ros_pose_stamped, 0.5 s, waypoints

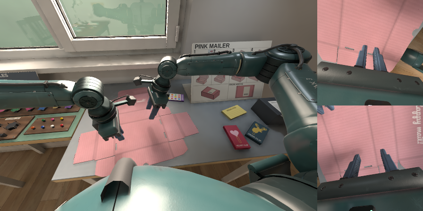R 435 -70 65, 0 33 -94, 100 1 1, 50. L 357 61 57, 2 -11 -99, -100 -6 -1, 16. Base. Head -15 45. Camera 107 -21 431, 69 -18 -70, -26 -97 0
right_pose: {position: {x: 0.4346, y: -0.0705, z: 0.0647}, orientation: {x: -0.691, y: -0.702, z: -0.121, w: 0.119}}
right_gripper: {position: 0.0503}
left_pose: {position: {x: 0.3567, y: 0.0612, z: 0.0568}, orientation: {x: 0.728, y: -0.684, z: 0.045, w: 0.032}}
left_gripper: {position: 0.0164}
base: {forward: 0.0000, left: 0.0000, turn_left: 0.000}
head: {pan: -0.261, tilt: 0.783}

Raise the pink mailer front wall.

right_pose: {position: {x: 0.4472, y: 0.0057, z: 0.0766}, orientation: {x: -0.674, y: -0.683, z: -0.201, w: 0.197}}
left_pose: {position: {x: 0.2505, y: 0.0205, z: 0.0614}, orientation: {x: 0.769, y: -0.639, z: 0.007, w: -0.001}}
left_gripper: {position: 0.0000}
